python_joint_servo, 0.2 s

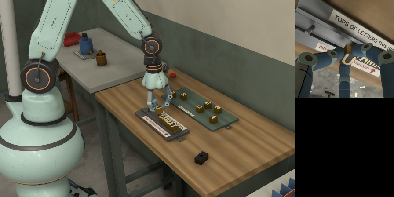R joints 28 14 125 6 33 59, 327 -182 68, 1 -2 -100, -1 -100 2, 19, tips 0 -10 145, 18 10 146, -19 11 147. Torso joints 269. Base. Camera -289 -1203 756, 43 76 -48, 85 -53 -8
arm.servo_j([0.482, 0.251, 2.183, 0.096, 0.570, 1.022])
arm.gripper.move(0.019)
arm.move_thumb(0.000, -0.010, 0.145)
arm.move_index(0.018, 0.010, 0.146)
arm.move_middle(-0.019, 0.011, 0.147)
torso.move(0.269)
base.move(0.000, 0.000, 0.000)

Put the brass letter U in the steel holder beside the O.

arm.servo_j([0.481, 0.254, 2.183, 0.096, 0.565, 1.019])
arm.gripper.move(0.003)
arm.move_thumb(0.000, -0.008, 0.144)
arm.move_index(0.008, 0.008, 0.142)
arm.move_middle(-0.009, 0.009, 0.143)
